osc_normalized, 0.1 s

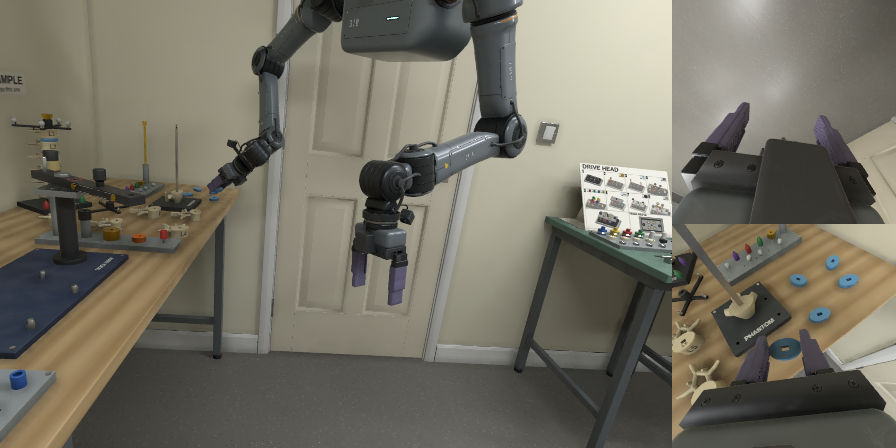R 253 -519 900, 34 -68 -65, -89 -45 0, 43. L 273 301 884, 0 11 -99, -5 -99 -11, 94. Base. Camera 790 771 1213, -62 -73 -29, -78 62 11

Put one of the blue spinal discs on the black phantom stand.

[0.054, -0.031, 0.128, 0.001, 0.002, 0.080, 0.29, 0.000, 0.000, 0.000, 0.000, 0.000, 0.000, -1.00, 0.000, 0.000, 0.000]
